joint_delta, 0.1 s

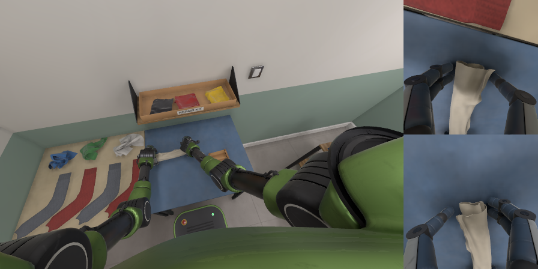R joints -24 22 42 -38 -29 -126, 588 -30 800, 5 0 -100, -100 3 -5, 62, tips 0 -40 145, 12 39 147, -12 39 147. L joints -2 11 58 -14 -27 -161, 577 218 800, 5 0 -100, 99 13 5, 64, tips 0 41 145, 12 -40 147, -12 -40 147. Torso joints 798. Base. Camera 101 -15 1789, 51 -12 -85, -23 -97 0

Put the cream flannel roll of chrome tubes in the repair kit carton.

R501498504502500497494t500505500i500495500m500495500 L501500500501500499494t500495500i500505500m500505500 B500500500
